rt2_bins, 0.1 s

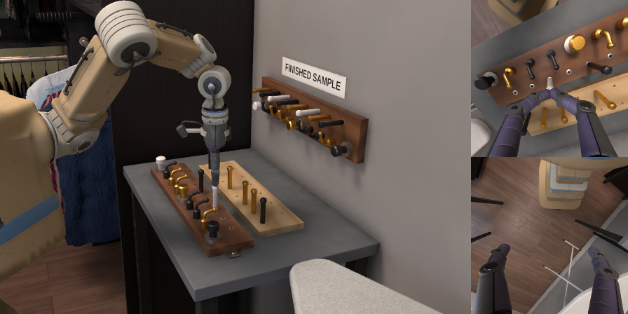R 323 -125 1105, 0 0 -100, 0 100 0, 126, tips 0 -74 146, 0 74 147. L 267 492 957, 0 0 -100, -65 76 0, 0, tips 0 7 146, 0 -4 144. Base. Camera 919 -323 1423, -55 75 -36, 81 59 1

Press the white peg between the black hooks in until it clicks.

0 128 128 128 128 128 128 0 128 128 128 128 128 128 128 128 130 128 128 128 255 128 127 128 128 129 128 128 128 128
